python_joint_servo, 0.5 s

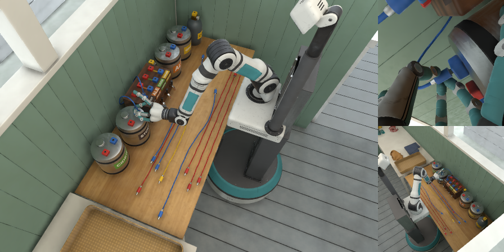R joints -42 40 120 37 -69 -103, 629 322 230, 99 13 -8, -14 99 -2, 12, tips 0 -15 145, 112 -37 129, 6 12 145, -8 12 144, -101 -33 138. Torso joints 667. Base. Camera 65 958 1395, 20 -47 -86, -92 -38 0
arm.servo_j([-0.730, 0.702, 2.096, 0.639, -1.213, -1.795])
arm.gripper.move(0.012)
arm.move_thumb(0.000, -0.015, 0.145)
arm.move_index(0.112, -0.037, 0.129)
arm.move_middle(0.006, 0.012, 0.145)
arm.move_ring(-0.008, 0.012, 0.144)
arm.move_little(-0.101, -0.033, 0.138)
torso.move(0.667)
base.move(0.000, 0.000, 0.000)

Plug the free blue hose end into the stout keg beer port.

arm.servo_j([-0.730, 0.710, 2.094, 0.636, -1.213, -1.788])
arm.gripper.move(0.009)
arm.move_thumb(0.000, 0.007, 0.127)
arm.move_index(0.112, -0.034, 0.129)
arm.move_middle(-0.002, -0.002, 0.131)
arm.move_ring(0.001, -0.002, 0.131)
